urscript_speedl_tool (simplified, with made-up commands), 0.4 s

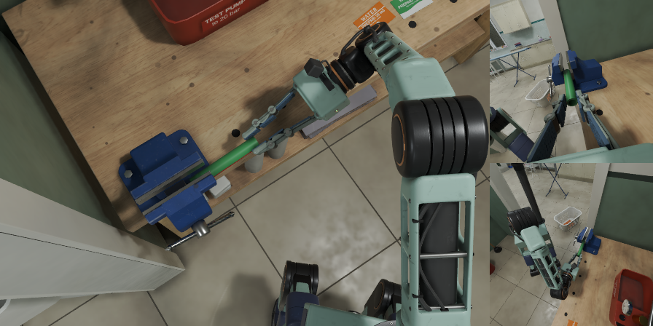R 20 868 275, -78 37 -51, -55 0 84, 24. Camera 1813, -1 97 25, 100 1 0

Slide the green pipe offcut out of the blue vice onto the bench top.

speedl(in_tool([-0.078, 0.015, -0.180, -0.34, 0.01, 0.13]), a=5)
rq_move(231)
